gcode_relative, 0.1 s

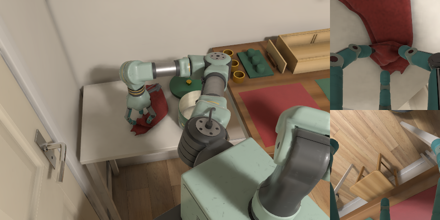R 379 59 154, 0 0 -100, 0 100 0, 142, tips 0 -82 147, 71 41 147, -71 41 147. L 39 600 34, 0 0 -100, 58 -82 0, 49, tips 0 32 147, 28 -16 146, -28 -16 147. Base. Camera -197 -73 884, 30 58 -75, 87 -50 -4

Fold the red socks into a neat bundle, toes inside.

T2 G91 G1 X0.0 Y0.0 Z0.0 A0.0 B0.0 C0.0 S48.4
